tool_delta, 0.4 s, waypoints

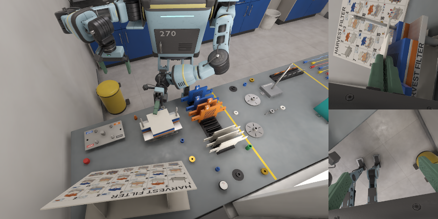R -249 486 580, 0 100 0, -100 0 5, 110. L -67 627 421, -18 11 -98, -4 99 12, 3. Base. Camera 726, -3 82 57, 100 4 0

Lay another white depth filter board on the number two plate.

R500500500 L499509501500500498497 B500500500
